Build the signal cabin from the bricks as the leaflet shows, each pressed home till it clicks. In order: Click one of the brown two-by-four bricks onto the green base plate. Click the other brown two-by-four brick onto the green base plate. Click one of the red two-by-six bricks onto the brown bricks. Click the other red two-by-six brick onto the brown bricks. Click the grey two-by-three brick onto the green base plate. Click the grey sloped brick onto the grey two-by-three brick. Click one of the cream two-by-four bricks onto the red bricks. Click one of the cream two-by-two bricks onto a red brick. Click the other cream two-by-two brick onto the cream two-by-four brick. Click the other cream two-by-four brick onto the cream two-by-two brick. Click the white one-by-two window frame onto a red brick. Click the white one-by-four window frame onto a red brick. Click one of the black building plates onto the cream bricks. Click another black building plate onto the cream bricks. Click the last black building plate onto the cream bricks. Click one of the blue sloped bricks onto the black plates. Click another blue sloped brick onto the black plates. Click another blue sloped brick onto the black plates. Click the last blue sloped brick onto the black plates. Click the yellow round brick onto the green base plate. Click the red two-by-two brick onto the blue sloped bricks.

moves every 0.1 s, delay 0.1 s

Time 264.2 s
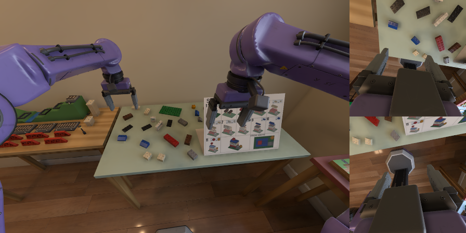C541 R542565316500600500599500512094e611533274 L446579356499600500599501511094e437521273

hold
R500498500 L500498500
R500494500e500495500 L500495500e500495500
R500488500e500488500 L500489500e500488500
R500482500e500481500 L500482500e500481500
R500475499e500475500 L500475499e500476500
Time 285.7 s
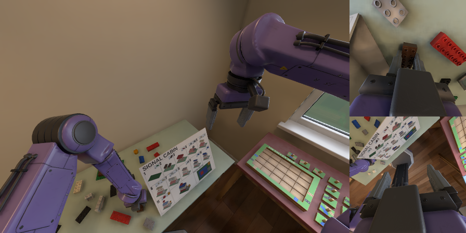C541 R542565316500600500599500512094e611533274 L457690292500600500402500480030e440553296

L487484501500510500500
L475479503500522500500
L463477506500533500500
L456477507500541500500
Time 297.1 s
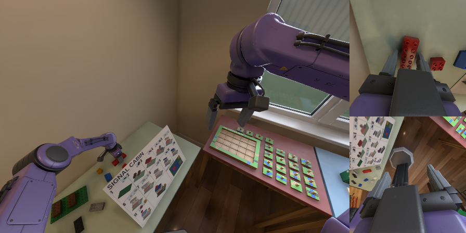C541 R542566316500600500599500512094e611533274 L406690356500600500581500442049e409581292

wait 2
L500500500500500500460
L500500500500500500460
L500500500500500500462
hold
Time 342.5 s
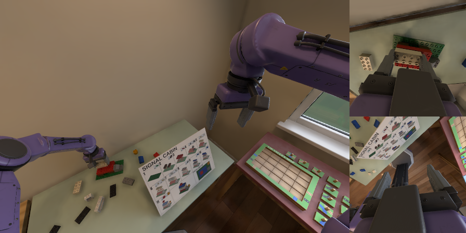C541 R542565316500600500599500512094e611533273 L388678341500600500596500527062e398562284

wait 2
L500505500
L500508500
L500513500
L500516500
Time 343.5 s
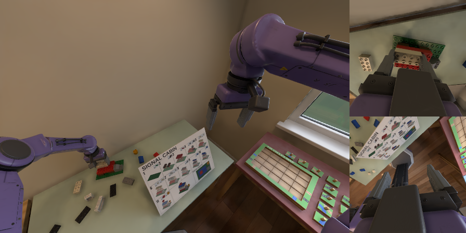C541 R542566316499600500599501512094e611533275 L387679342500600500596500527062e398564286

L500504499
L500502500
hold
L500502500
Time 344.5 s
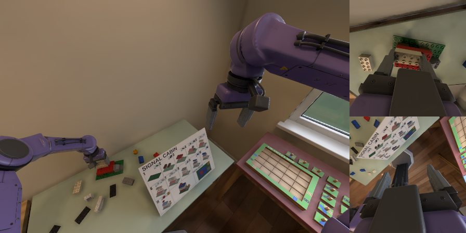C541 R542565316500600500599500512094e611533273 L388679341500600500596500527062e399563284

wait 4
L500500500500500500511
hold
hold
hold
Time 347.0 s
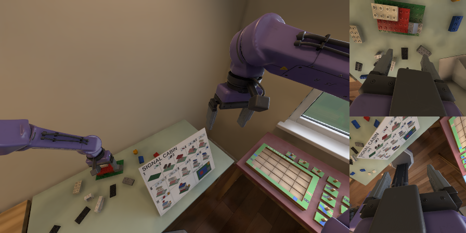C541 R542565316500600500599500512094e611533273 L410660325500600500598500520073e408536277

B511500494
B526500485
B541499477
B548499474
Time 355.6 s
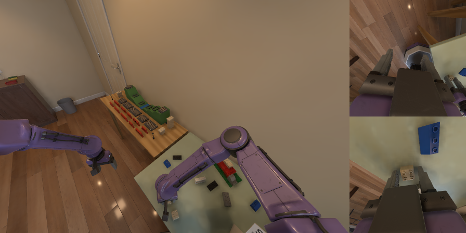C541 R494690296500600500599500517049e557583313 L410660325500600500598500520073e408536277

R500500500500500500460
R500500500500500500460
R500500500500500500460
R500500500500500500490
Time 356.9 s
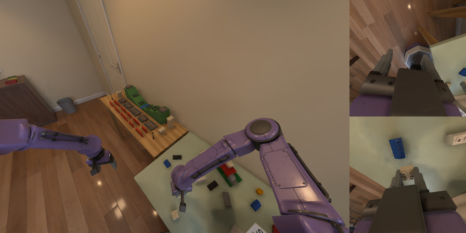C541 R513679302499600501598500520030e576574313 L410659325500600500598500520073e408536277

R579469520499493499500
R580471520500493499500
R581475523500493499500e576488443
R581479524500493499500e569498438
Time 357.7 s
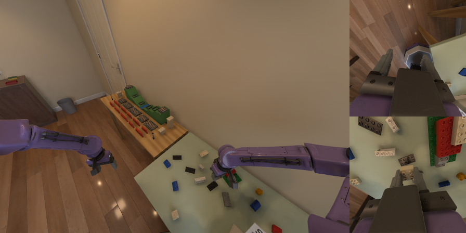C541 R562666318499600501594500535030e622566283 L410660325500600500598500520073e408536277

R574511535500495499500
R566514533
R554514527
R541512521500499499500
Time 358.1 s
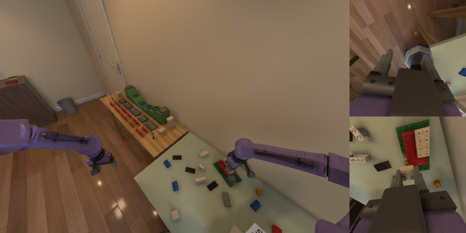C541 R584669329499600500592501540030e629572272 L410660325500600500598500520073e408536277

R526508514
hold
hold
hold
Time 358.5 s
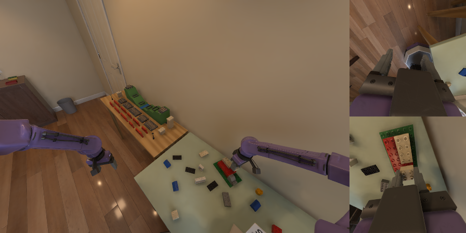C541 R593672333500600500591500540030e629572272 L410660325500600500598500520073e408536277

hold
R500507500
R500514500500499500500
R500518499
R500517500
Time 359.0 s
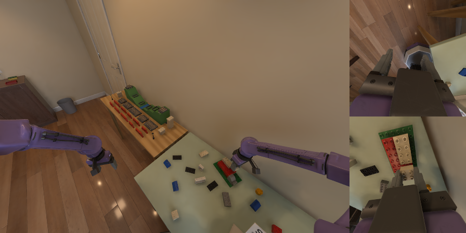C541 R593673333500600500591500540030e629572273 L410660325500600500598500520073e408536277

R500512500
R500508501
R500505501
R500504501
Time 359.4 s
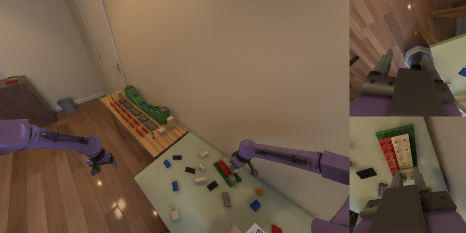C541 R593678333500600500591500541030e628572275 L410660325500600500598500520073e408536277

hold
R500502500
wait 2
R500505500
R500508500
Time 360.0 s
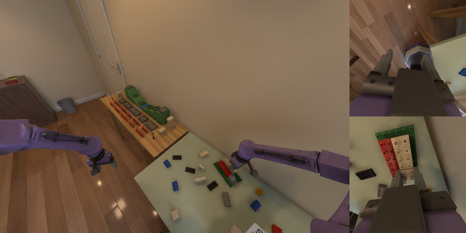C541 R593678334500600500591500541030e627573276 L410660325500600500598500520073e408536277

R500512500
R500516500
R500514500
hold
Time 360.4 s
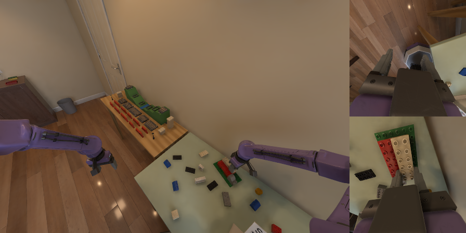C541 R593680335500600501591500541030e627573279 L411660326500600500598500520073e408536278

R500510500
R500506500 L501501503
R500504500
R500502500
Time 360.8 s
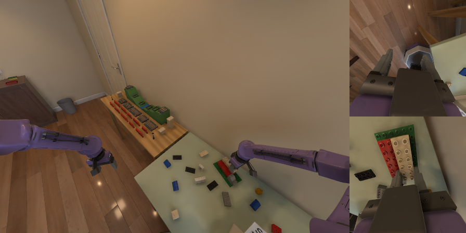C541 R593679334500600501591499541030e627572278 L410660326500600500598500520073e408536278

hold
hold
L501500501
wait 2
R500500500500500500500
hold
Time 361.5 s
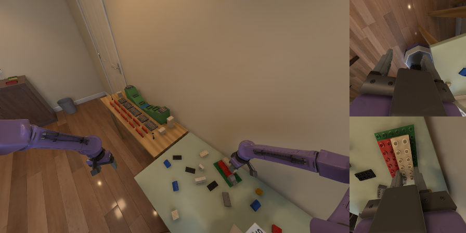C541 R593679334500600500591500541030e627572277 L411660325500600500598500520073e408536277

hold
hold
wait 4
R500500500500500500510
R500500500500500500506
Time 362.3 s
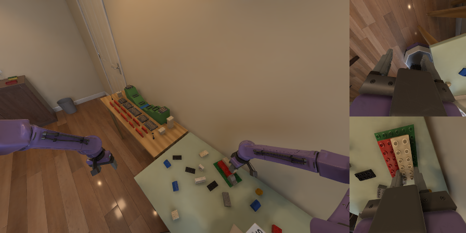C541 R593679334500600500591500541030e627572277 L411660325500600500598500520073e408536277

R500498500
R500489500
R496480497
R482475489
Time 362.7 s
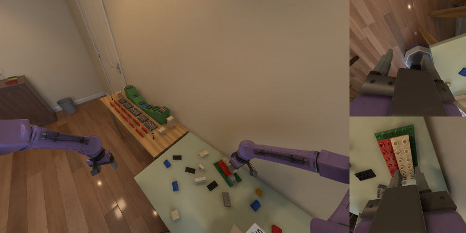C541 R593679334500600500591500541036e627572276 L410660325500600500598500520073e408536277

R465476479500501500500
R447481469500502500500
R436487462e493491511 L499500500
R429493458499502500500e486490523
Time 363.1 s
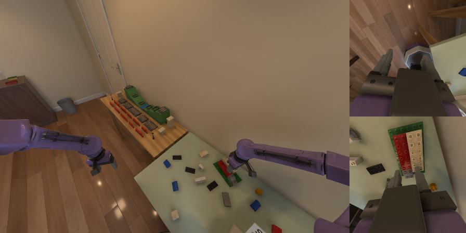C541 R584671329500600501591500540036e628570274 L410660325500600500598500520073e408536277

R427498455499502501500
R426501454499503501500
R426503454e460489549
R426506453500503501500e451495553
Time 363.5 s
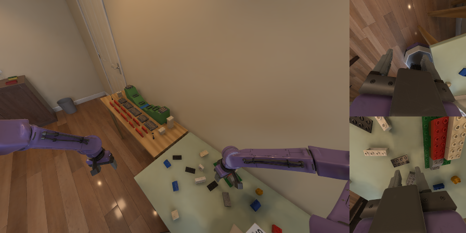C541 R563670316501600500592499538036e623567282 L410660325500600500598500520073e408536277

R426510452e441501555
R427515452500503501500e433510554
R427519453e424517551
R426521455499502501500e420526544
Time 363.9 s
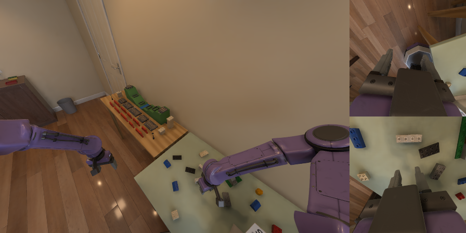C541 R543672303501600501593499536036e606565299 L410660325499600500598500520073e408536277

R426521458499502502500e417529535
R429519462e421530525
R436517466e429527517
R448513473500501501500e442525508
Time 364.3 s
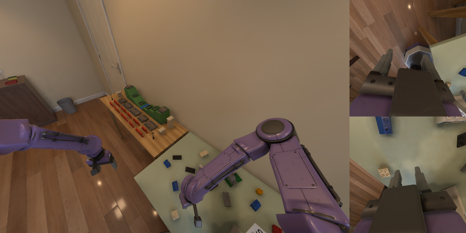C541 R518678288501600500594499533036e581573312 L410660325500600500598500520073e408536277

R460510480
R475506488
hold
hold
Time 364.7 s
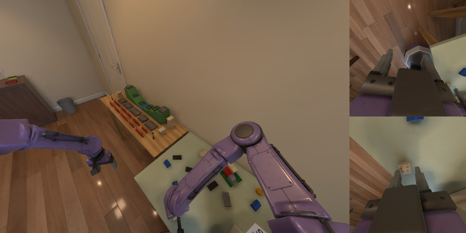C541 R504682281501600500595499532036e565579314 L410659325500600500598500520073e408536277

hold
hold
R500500500500500501513
hold
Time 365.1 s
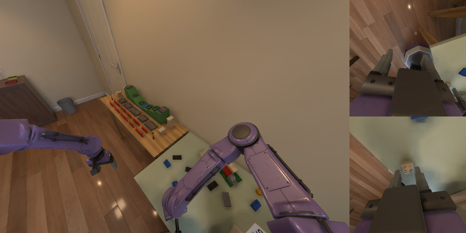C541 R503682280500600500595500532036e563579314 L410659325500600500598500520073e408536277

hold
R500500500500500500500
R500502500
R500510500
R500519500
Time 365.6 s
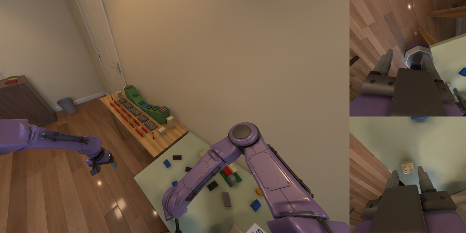C541 R503682280500600500595500532049e564580314 L410659325500600500598500520073e408536277

R500523500
R500521500
R500514500
hold
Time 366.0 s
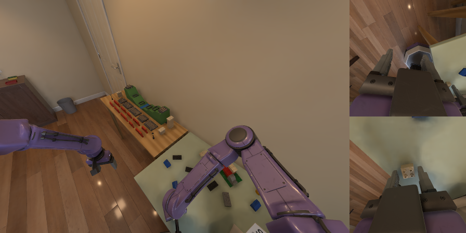C541 R503688280500600500595500532049e562584314 L410659325500600500598500520073e408536277

hold
hold
hold
R501500500500500500460
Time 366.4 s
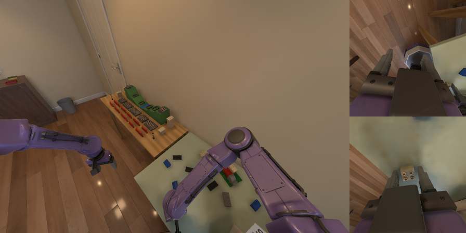C541 R503690280500600500595500532049e562585314 L410659325500600500598500520073e408536277

R501500500500500500460
R500500500500500500468
hold
R501498501
R504492503
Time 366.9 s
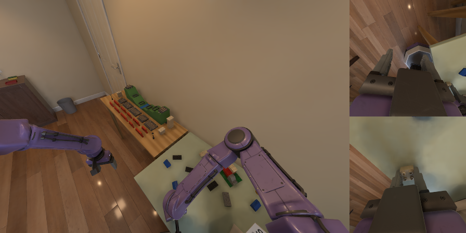C541 R503690280500600500595500532030e562585313 L410659325500600500598500520073e408536277

R511485508e517487501
R524481518e532480500
R539481529500499500500e550476497
R553481539e564472491 Le500499500
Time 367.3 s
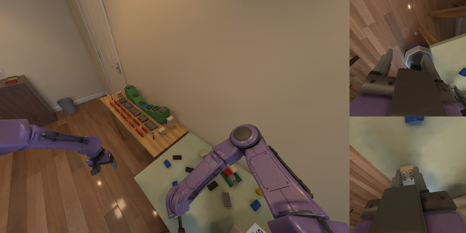C541 R507686284500600500595500532030e566582314 L411660325500600500598500520073e408536277

R562480545500498500500e572471483
R566478548e576470475
R567477550500498499500e574473468
R567476550500497499500
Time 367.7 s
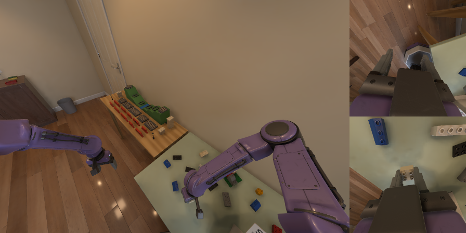C541 R523681296499600500594501534030e587573310 L410660325500600500598500520073e408536277

R566475551500497499500
R566474551500497499500
R566474552500497499500e549490456
R566477553500497499500e542497459
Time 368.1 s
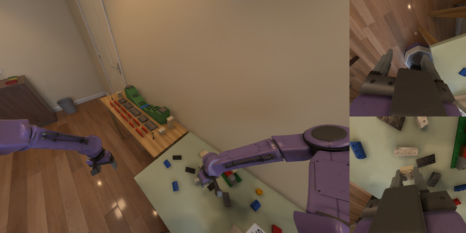C541 R544673312499600500593501537030e608566298 L410660325500600500598500520073e408536277

R566482555e532503466
R567490556500498499500e522507476
R566498556500498499500 L500500500
R561506553500498499500
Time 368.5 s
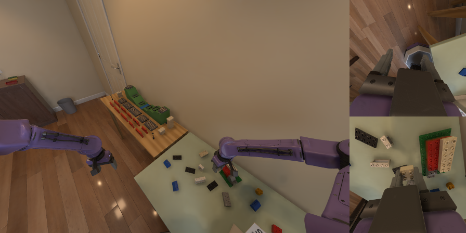C541 R566667331500600500592500539030e620566286 L410660325500600500598500520073e408536277

R554511547
R543512538
R532511528
R520508517
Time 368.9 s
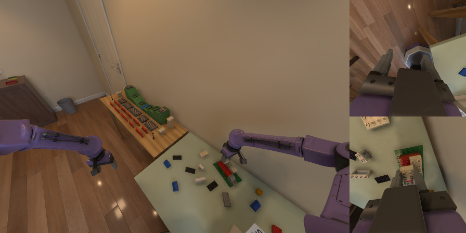C541 R583670345500600500591500541030e620569286 L410660325500600500598500520073e408536277

hold
hold
R501500501
hold
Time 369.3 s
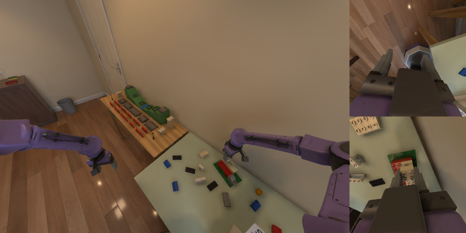C541 R586672348500600500591500541030e620570287 L410660325500600500598500520073e408536277

hold
R499502500
R499505500
R499507500
R500507500
hold
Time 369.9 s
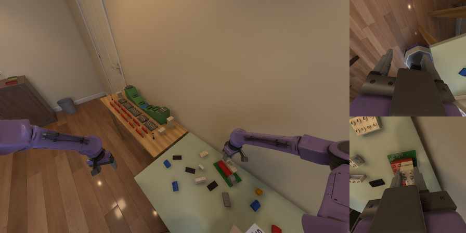C541 R586673348500600500591500541030e619570288 L410660325500600500598500520073e408536277

hold
R500501500
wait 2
R500504500
R500508500
R500512500
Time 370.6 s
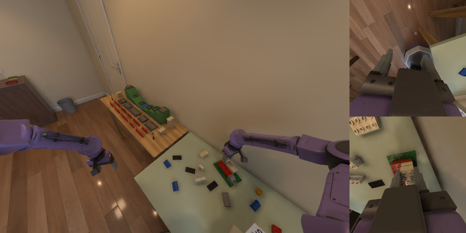C541 R586674348500600500591500541030e619570288 L410660325500600500598500520073e408537277

R500515500e498508503
R500513500
hold
R500509500
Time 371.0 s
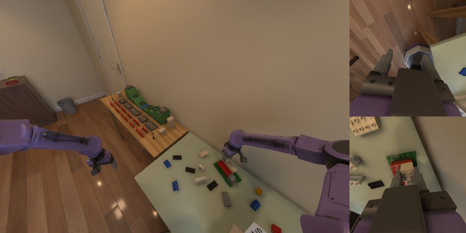C541 R586675349500600501591499541030e619571290 L411660326500600500598500520073e408537278

R500505500
R500503500
R500502500
hold
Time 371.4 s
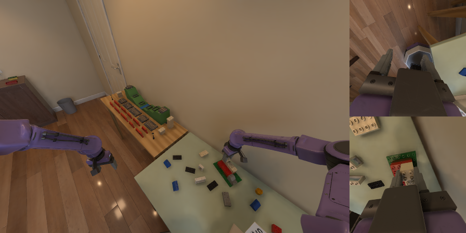C541 R586675349500600501591499541030e619571289 L410660325500600500598500520073e408536278

hold
hold
R500500500
hold
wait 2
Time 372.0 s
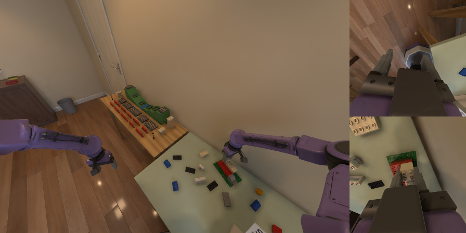C541 R586675348500600500591500541030e619571288 L410660325500600500598500520073e408536277

R500500500500500500519
hold
hold
hold
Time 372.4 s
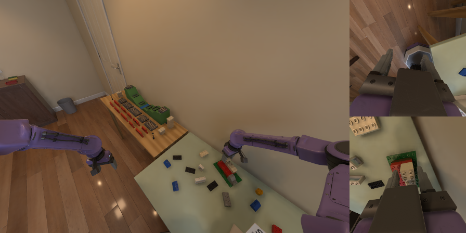C541 R586675348500600500591500541049e619571288 L410660325500600500598500520073e408536277

hold
R500492499
R499481498500501500500
R497466488500509500500
R492455477500520501500
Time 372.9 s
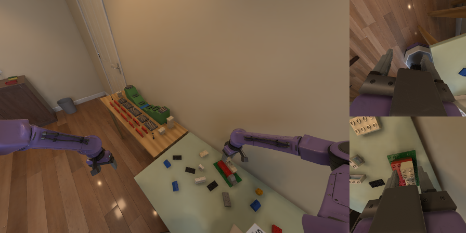C541 R586672348500600500592500540049e619570287 L410660325500600500598500520073e408536277

R479453475500532501500e514484476
R464456480500540500500e502481491
R452472497499544500500e483480517
R446489515499546500500
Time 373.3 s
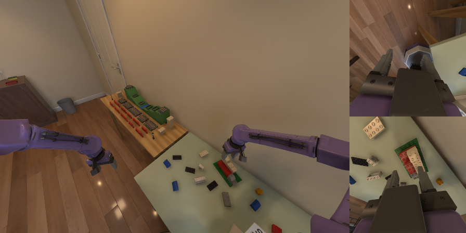C541 R579657342500600501600500509049e623565281 L410659325500600500598500520073e408536277

R447506530499546500500
R452518540500547501500
R460528545500547501500
R467535548501547501500e445518544
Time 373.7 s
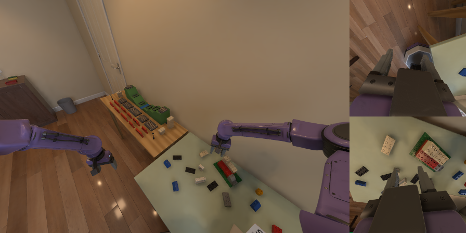C541 R564659350501600500592499460049e611559293 L411660325500600500598500520073e408536277

R475544545501544501500e450529537
R482552539501542500500e454538531
R489552528501535500500
R495546518501527500500
